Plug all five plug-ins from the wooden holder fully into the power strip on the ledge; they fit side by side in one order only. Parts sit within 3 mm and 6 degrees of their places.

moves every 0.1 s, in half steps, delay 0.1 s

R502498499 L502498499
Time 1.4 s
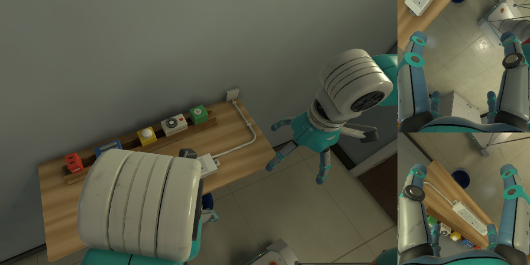C558 R558612302499600500413499451126t500427623i572500623m500572623r428500623e629571310 L495594257499600500587501549126t500573623i573500623m500427623r427500623e491561187

B504500499
B516500498
R498498501 B530500495
B542500492
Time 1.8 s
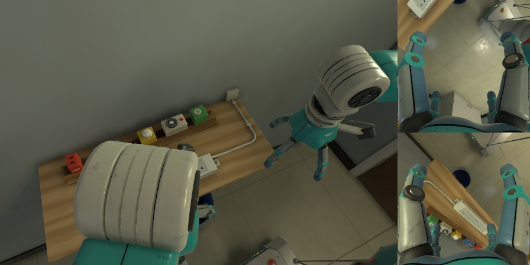C558 R557611306499600500413499451126t500427623i572500623m500572623r428500623e628571313 L493593260499600501587501549126t500573623i573500623m500427623r427500623e489561189

B551499489
B557499489
B558498492
B555498493
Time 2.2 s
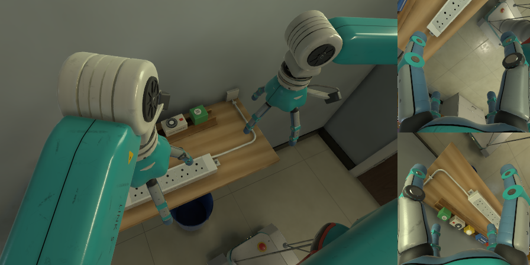C558 R548612328499600500411499454126t500427623i572500623m500572623r428500623e620571331 L483594284499600500589501546126t500573623i573500623m500427623r427500623e478561211

L502496496 B547498497
B534498501
B520498504
hold
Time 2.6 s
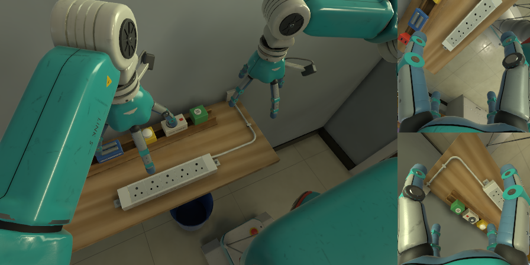C558 R542612344500600500410499456126t500427623i572500623m500572623r428500623e614571347 L476594303499600500590501544126t500573623i573500623m500427623r427500623e468561231

hold
hold
hold
hold
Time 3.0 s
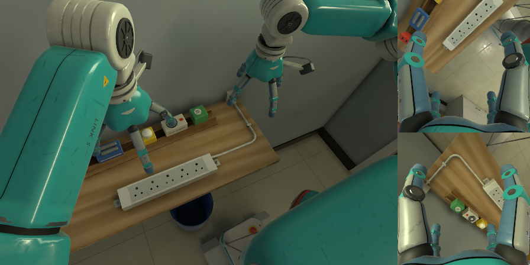C558 R541612344499600500411499455126t500427623i572500623m500572623r428500623e612571349 L475594302499600500589500545126t500573623i573500623m500427623r427500623e468561232

hold
hold
hold
R500498500
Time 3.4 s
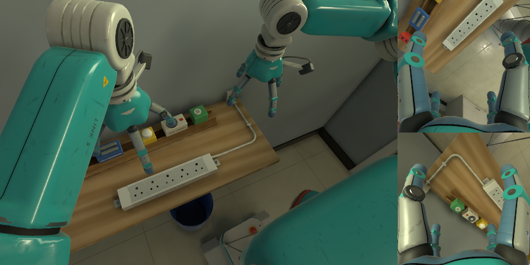C558 R541612344499600500411499455126t500427623i572500623m500572623r428500623e612571349 L475594302499600500589501545126t500573623i573500623m500427623r427500623e468561232

hold
Re499508506 B500500500
Re494524515
Re490536522
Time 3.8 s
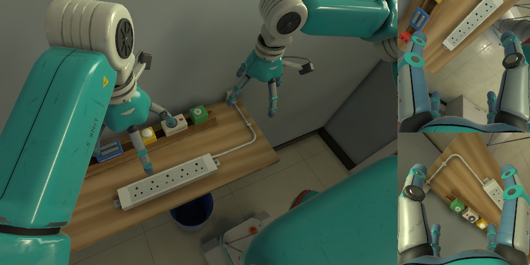C558 R541612344499600500411499455126t500427623i572500623m500572623r428500623e612572350 L475594302499600500589501545126t500573623i573500623m500427623r427500623e468561232

R500498497e487540522
Re484538518
Re486540517
R506502498500498503500e495534519 L507506505501506502500t500492500i491500500m500509500r509500500
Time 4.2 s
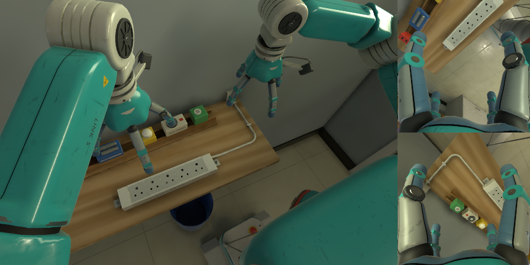C558 R541612344499600500411499455126t500427623i572500623m500572623r428500623e610580354 L475594302499600500589501545126t500573623i573500623m500427623r427500623e468561232

R515508496501496507500e518524524 L515520518501518502500t500488500i488500500m500512500r512500500e491508518
R528516493503492513500 L528536537501534504500t500489500i489500500m500511500r511500500e491510533
R536524491501490517500 L538552555504546507500t500491499i490500499m500510499r510500499
R544530487502488522500 L547564565503556510500t500494500i489500500m500511500r511500500
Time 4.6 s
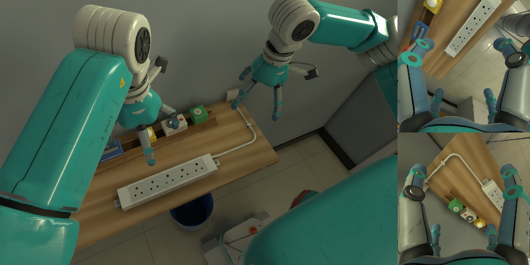C558 R544615343492600501413494451126t500427623i572500623m500572623r428500623e613586359 L479600308497600501596502528109t500561623i561500623m500439623r439500623e467562236

R554536484503484526500 L550568570503562510500t500495500i489500500m500511500r511500500
R558540483503482529500 L550570570504564507500t500495500i488500500m500512500r512500500
R560542481502482530500 L552572571504564507500t500494500i488500500m500512500r512500500e514508569
R561542480502482530500 L550572573505562509500t500492500i488500500m500512500r512500500
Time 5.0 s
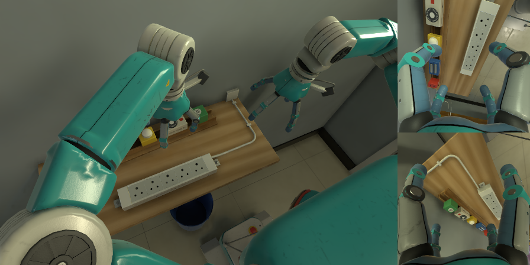C558 R555623341473596501422478441126t500427623i572500623m500572623r428500623e630593368 L490616323492600506598509483089t500554623i548500623m500452623r452500623e468563249

R563542482503482529500 L549572571505562509500t500491500i495500500m500505500r505500500
R560542481503482529500 L549572571505564509500t500491500i495500500m500505500r505500500
R556540482503482529500 L549572571505564509500t500492500i496500500m500504500r504500500
R551536483502484524500 L549568568505560509500t500501500i498500500m500502500r502500500e523530572
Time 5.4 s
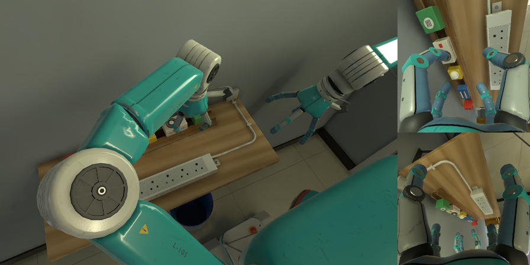C558 R567632337452588499437464431126t500427623i572500623m500572623r428500623e651604372 L500632339490599513578516440071t500544623i540500623m500460623r460500623e472567266

R542530485501486520500 L545562564504556507500t500491499i484500497m500516497r516500497e525530565
R529522481503486513500e536568499 L535552551504546505500t500496500i499500500m500501500r501500500e521530553
R520514486503490510500e472638507 L525538536504534505500t500495500
R512508498501498507500e453652506 L514520523503520503500t500499500
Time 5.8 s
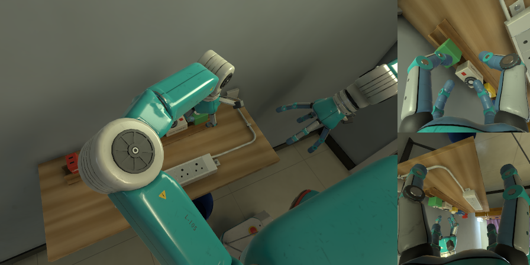C558 R575638334441580495450458424126t500427623i572500623m500572623r428500623e666616372 L509645352491598519549521416057t500538623i532500623m500468623r468500623e477574280

R507502505498502504500e472588497 L508506509
R503498500e490524498
hold
L500498497500500500500
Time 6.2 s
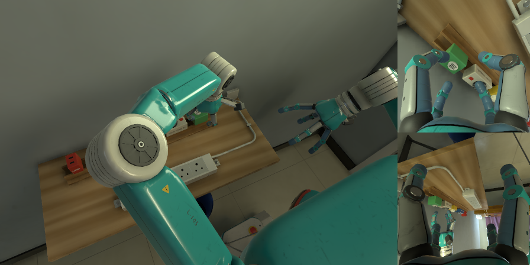C558 R576639334438579495451456425126t500427623i572500623m500572623r428500623e659636372 L511647354491598520544522413061t500537623i537500623m500463623r463500623e478576283

hold
L500496497
R502494496e490514501 L500494497
Re487516500 L500494497
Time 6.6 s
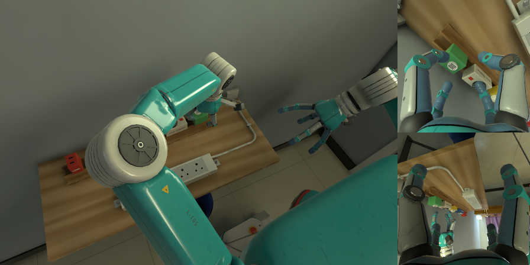C558 R576639334439579495451456425126t500427623i572500623m500572623r428500623e659636372 L511647354491598520544522413061t500537623i537500623m500463623r463500623e478576283

hold
hold
hold
L497508513
